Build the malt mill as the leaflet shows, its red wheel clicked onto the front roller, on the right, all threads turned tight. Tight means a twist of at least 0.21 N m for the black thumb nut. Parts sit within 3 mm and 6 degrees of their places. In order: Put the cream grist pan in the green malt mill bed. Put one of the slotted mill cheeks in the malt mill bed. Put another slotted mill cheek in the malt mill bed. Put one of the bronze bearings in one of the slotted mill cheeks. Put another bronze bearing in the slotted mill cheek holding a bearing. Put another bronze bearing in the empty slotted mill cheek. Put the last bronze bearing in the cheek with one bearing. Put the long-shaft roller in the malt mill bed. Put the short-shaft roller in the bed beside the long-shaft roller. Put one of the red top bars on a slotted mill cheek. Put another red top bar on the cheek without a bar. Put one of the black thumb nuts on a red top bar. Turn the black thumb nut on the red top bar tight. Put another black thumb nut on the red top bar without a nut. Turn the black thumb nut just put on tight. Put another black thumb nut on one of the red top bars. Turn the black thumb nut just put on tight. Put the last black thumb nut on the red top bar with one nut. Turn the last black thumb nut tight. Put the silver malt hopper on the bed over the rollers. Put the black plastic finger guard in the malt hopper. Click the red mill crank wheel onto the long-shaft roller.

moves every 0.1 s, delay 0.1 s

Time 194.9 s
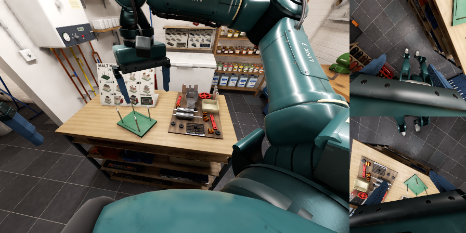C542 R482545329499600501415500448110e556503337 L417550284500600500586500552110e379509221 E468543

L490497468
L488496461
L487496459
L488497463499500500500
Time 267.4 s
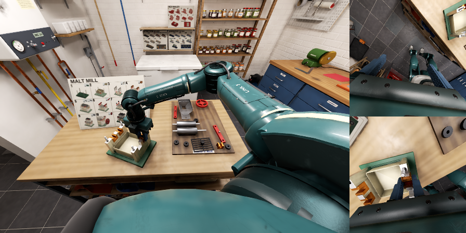C542 R464612339499600499594501465023e537539345 L408548257500600500586500552110e376518193 E468543

R500505500
R500505500
R500504500
R500502500
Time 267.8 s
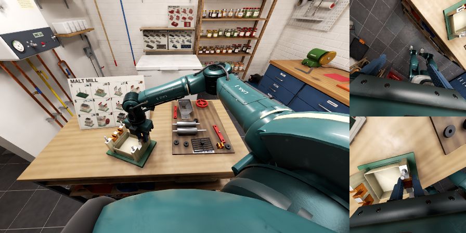C542 R464614339499600499594501465023e537541345 L408548257500600500586500552110e376518193 E468543

hold
hold
R500501500500500500510
hold
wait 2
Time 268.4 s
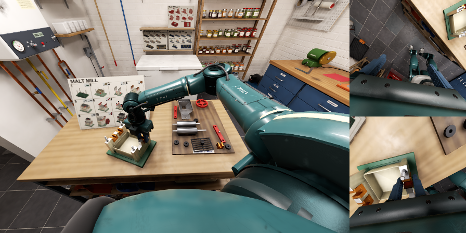C542 R464614340499600499594501465032e537541345 L408548257500600500586500552110e376518194 E468543

hold
hold
R500493500
R500485500
R504478498500497499500
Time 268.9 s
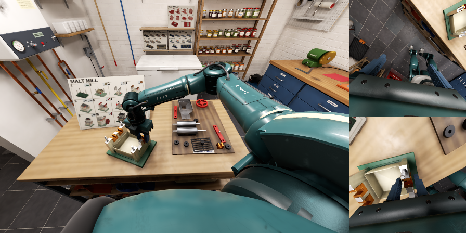C542 R464612339499600499594501465033e537540345 L408548257500600500586500552110e376518193 E468543

R511476496500493498506
R527481491500487497500
R541488486500480495500
R549497483499475494500
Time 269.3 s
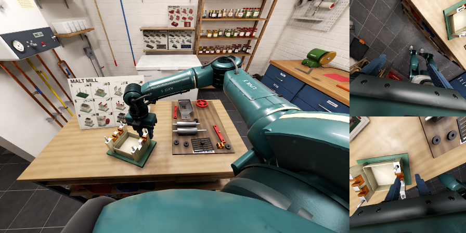C542 R472604336502600500598498479039e542536346 L408548257500600500586500552110e376518193 E468543

R551504483498473493500e531495499
R549508485497472492500
R547508489497471492500
R546507493496471492500
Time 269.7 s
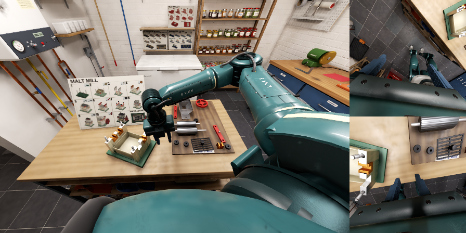C542 R493605330512599501597488519039e556533346 L408548257500600500586500552110e376518194 E468543

R545507497495472492500
R544507500494472492500
R543506502494472492500
R543505504493473492500
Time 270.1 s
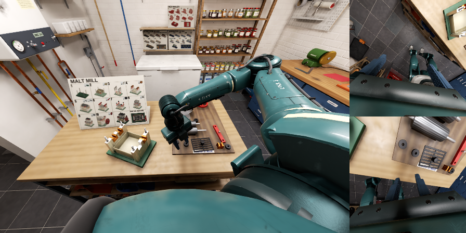C542 R512608328523597501579481559039e568534343 L408547257500600500586500552110e376518193 E468543

R543506507492473492500e529500489
R543506510491473492500e529498488
R544505512491473492500
R547505514490473492500
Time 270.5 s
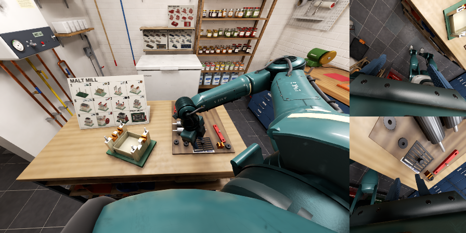C542 R531611332534594501546482587039e581535338 L408547257500600500586500552110e376518194 E468543

R550507515490474492500
R550509516490475492500
R549511515490478493500
R539516512492483495500
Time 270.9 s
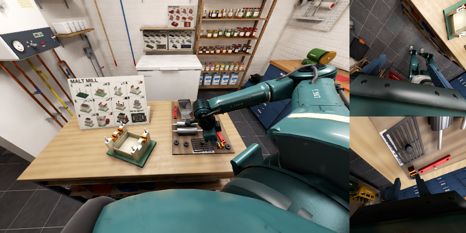C542 R552615338543590503509493599039e596537329 L408548257500600500586500552110e376518193 E468543

R526519508495489496500
R512517504497494498500
R503513502
R500507500
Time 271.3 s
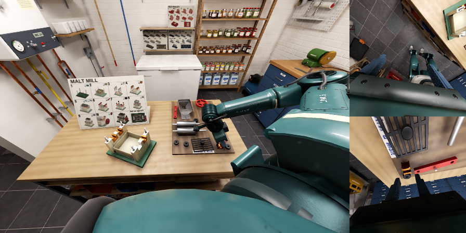C542 R562622341547588502495500600039e601539325 L408548257500600500586500552110e376518193 E468543

hold
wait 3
R499500500
hold
hold
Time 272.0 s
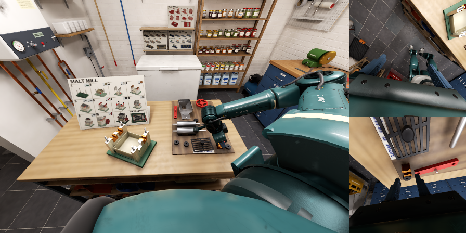C542 R562623341547588503495500600039e601539325 L408548257500600500586500552110e376518193 E468543

hold
R500506501e499504500
R500513501e498509501
R500516500e498508502
R500515500501500501500e497503503
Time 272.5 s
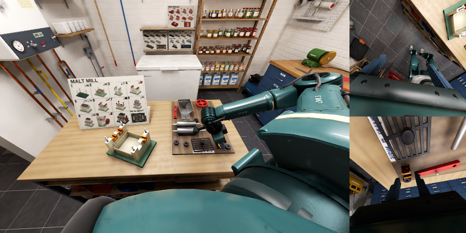C542 R562626341547588503495500600039e600541326 L408548257500600500586500552110e376518194 E468543

R500512500
R500509500
R500506500
hold
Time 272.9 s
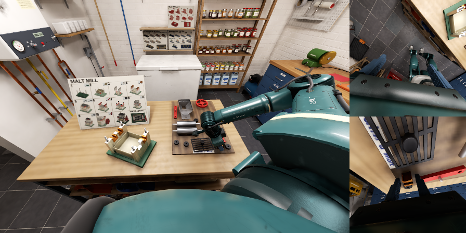C542 R562631341546589503495499600039e598542327 L408548257500600500586500552110e376518194 E468543

hold
R500499500500500500461
hold
R500500500
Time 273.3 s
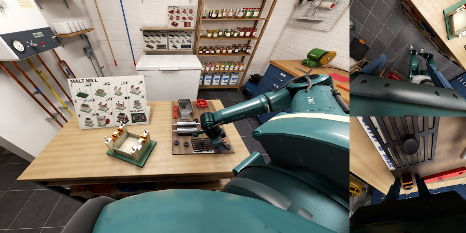C542 R562632341546589503495499600037e598542327 L408548257500600500586500552110e376518193 E468543

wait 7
R501501500
hold
hold
R501494500
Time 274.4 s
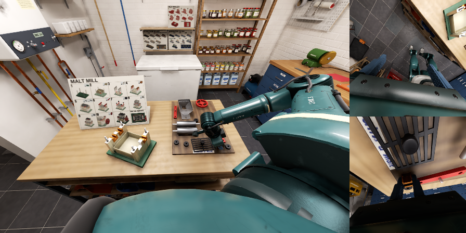C542 R562631341546589503495499600023e598542327 L408548257500600500586500552110e376518194 E468543

R499486500
R491479499500497500500
R480475498499494501500
R465474497499491502500
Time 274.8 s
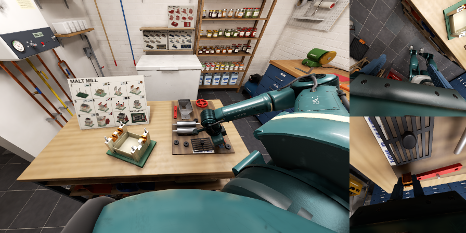C542 R560626341546589504493499600023e599541326 L408548257500600500586500552110e376518193 E468543

R453476495499487502500
R445479494499483502500
R442482494499481503500e454494527
R441484494499479503500e450492525
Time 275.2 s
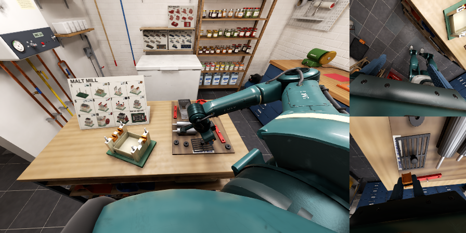C542 R542616339542590511474500597023e589540334 L408548257500600500586500552110e376518194 E468543

R440486494499478502500e447493522
R439487494499477501500e445494518
R439487494500476501500e445493513
R440488493501476501500
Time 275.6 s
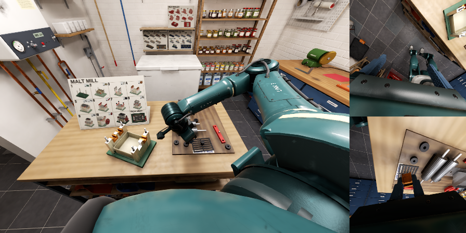C542 R516610337534591523444500583023e566537344 L408548257500600500586500552110e376518193 E468543

R439488493502477500500
R439488494502478499500
R440489494502480499500
R442491493502482499500
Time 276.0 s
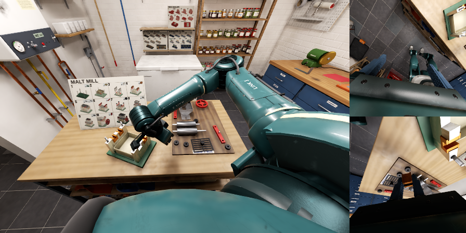C542 R490605334525590535419499559023e541535346 L408548257500600500586500552110e376518193 E468543

R445493493502484499500
R454497495502488499500
R465501496501492500500
R479506498501496500500
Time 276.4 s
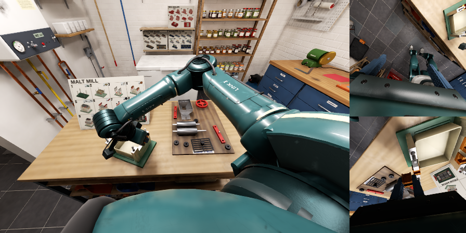C542 R467602331518589543408500539023e521534341 L408548257500600500586500552110e376518193 E468543

R491508500
R498505500500499500500
hold
R500500500
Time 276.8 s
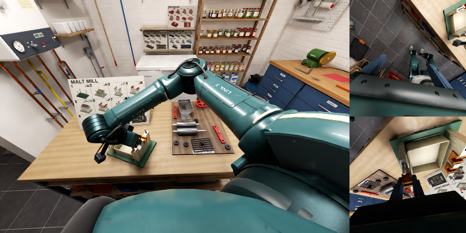C542 R461604331517588544406500535023e516536339 L408548257500600500586500552110e376518193 E468543

hold
hold
R500502499501500501500
R500504499
R500505499
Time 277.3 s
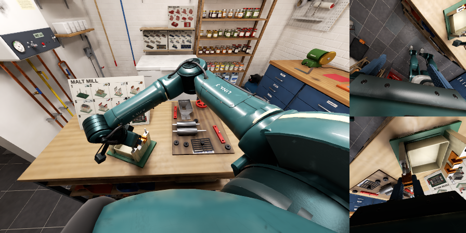C542 R460605331516588544406499535023e516536339 L408548257500600500586500552110e376518193 E468543

R500505500500501501500
R500505500
R500505500500500500500
R500505500
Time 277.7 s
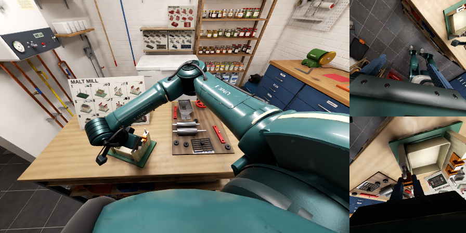C542 R461607331515588544407498535023e516537339 L408548257500600500586500552110e376518193 E468543

R500506500
R500500500
hold
hold
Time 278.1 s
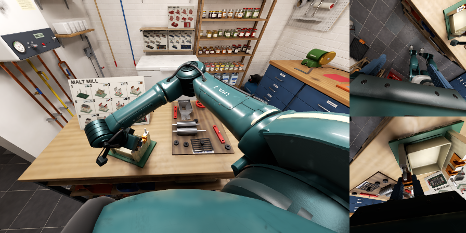C542 R460607331516588545406499535023e515537339 L408548257500600500586500552110e376518193 E468543

hold
hold
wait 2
R501500501
R501501501
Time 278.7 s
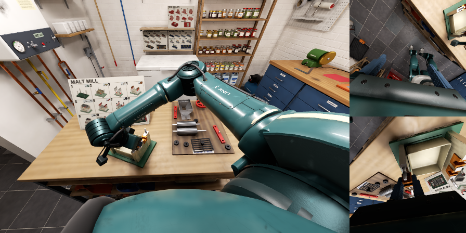C542 R461608331515588544406499535023e516537339 L408548257500600500586500552110e376518193 E468543

R501501500501500499500
hold
R499500499
hold
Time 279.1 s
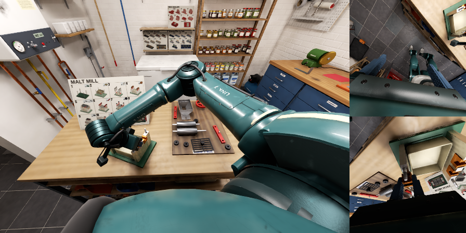C542 R461608331516588545406499535023e515537339 L408548257500600500586500552110e376518193 E468543

R499499500
R500499501
R500500502
hold
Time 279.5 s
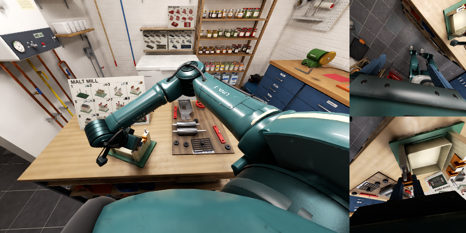C542 R460608331516588545406499535023e515537339 L408548257500600500586500552110e376518193 E468543

R501500500
R501501500
R500503500
R500505500
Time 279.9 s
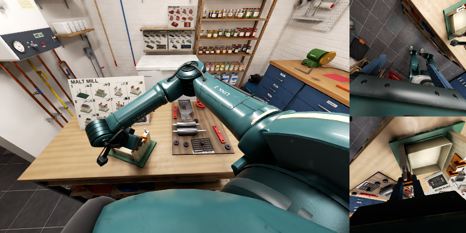C542 R461608331516588545406499535023e515538339 L408548257500600500586500552110e376518193 E468543

R500505500
R500505500
R500505500
R500505500
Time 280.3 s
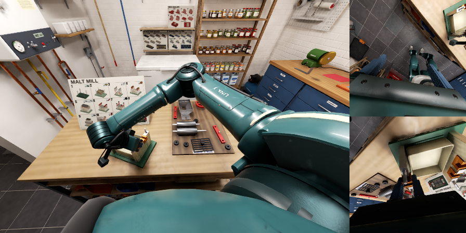C542 R461610331516588545406499535023e515539339 L408548257500600500586500552110e376518193 E468543

R500505500
R500505500
R500505500
R500505500
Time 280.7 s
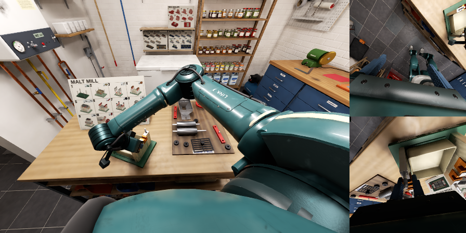C542 R461612331516588545406499535023e515540339 L408548257500600500586500552110e376518193 E468543

R500505500
R500504500
hold
hold
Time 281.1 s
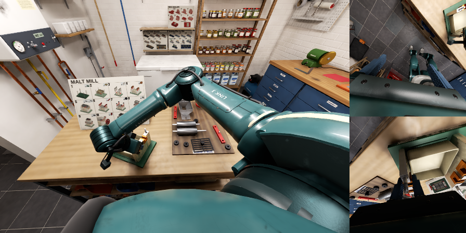C542 R461614331516588545406499535023e514541339 L408548257500600500586500552110e376518193 E468543

R500501500500500500510
hold
hold
hold
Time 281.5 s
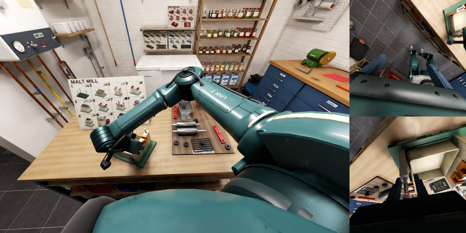C542 R461615331516588545406499535033e514541339 L408548257500600500586500552110e376518193 E468543

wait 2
R500494500
R501486500
R503479500500502502500
R507477500501504503514
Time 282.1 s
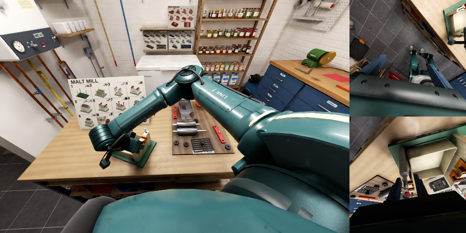C542 R461612331516588545406499535033e515540339 L408548257500600500586500552110e376518193 E468543

R522482499502509506500
R538491499503513510500
R548502503504518513500
R550510509505521515500
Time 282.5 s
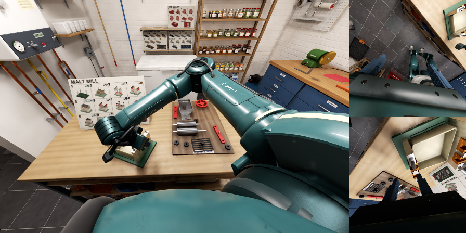C542 R470605330513588546412489546047e525536343 L408548257500600500586500552110e376518193 E468543

R547513516505522515500
R543511521504522516500
R541509526504523516500
R539509529504523516500
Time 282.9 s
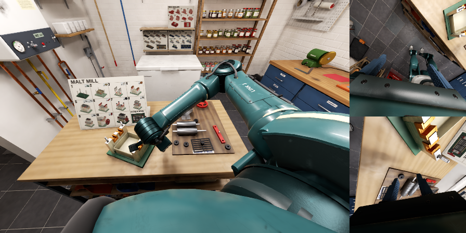C542 R490609336507587548436467569047e548539346 L408548257500600500586500552110e376518193 E468543

R539509532503522517500
R539510534503521517500
R539511534503519515500
R536513533502517513500
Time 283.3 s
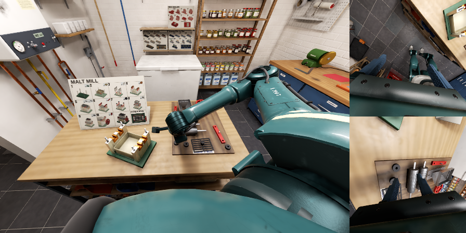C542 R507613350502586551473451583047e575542341 L408548257500600500586500552110e376518193 E468543

R527517525501512509500
R518519516501507506500
R509516507500503503500e504501497
R502512502500501501500
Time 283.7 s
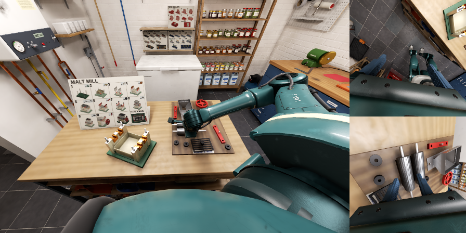C542 R519620361499585553497447585047e589544334 L408548257500600500586500552110e376518193 E468543

R499506500
hold
hold
R500500500
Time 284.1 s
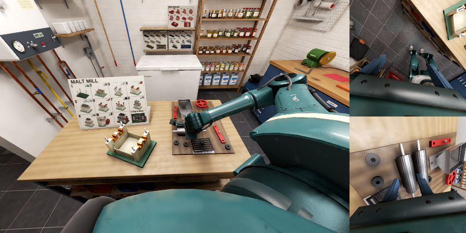C542 R520623361498585553498447585047e588544334 L408548257500600500586500552110e376518193 E468543

hold
R500504504
R500508506500500501500
R500510507
R500511507
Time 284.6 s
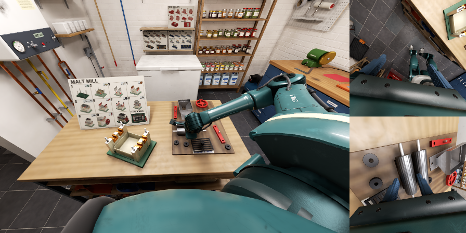C542 R520625363498585553498447585047e588545334 L408548257500600500586500552110e376518193 E468543

R500510506
R499507505
hold
R500501501
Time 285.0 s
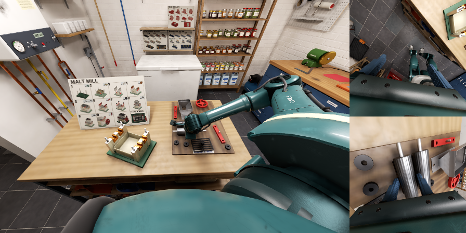C542 R520629365498585553498447585047e587546335 L408548257500600500586500552110e376518193 E468543

R500501501500500500460
R500501500501500500460
R500501501501500500460
R500501501500500500460
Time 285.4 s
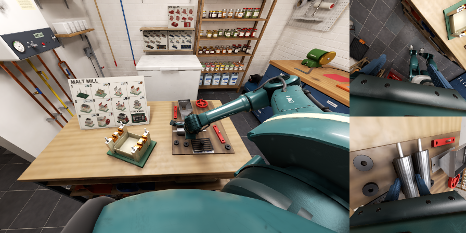C542 R520629365498585553498447585040e587547335 L408548257500600500586500552110e376518193 E468543

hold
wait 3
R500495501
R499487501
R497474500500501501500
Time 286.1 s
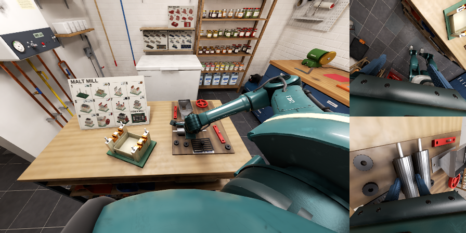C543 R520628365498585552498448585040e587546335 L408548257500600500586500552110e376518193 E468543

R493463498499502502500
R486453494496503502500
R477450491494503502500
R465453487493504502500e476484514
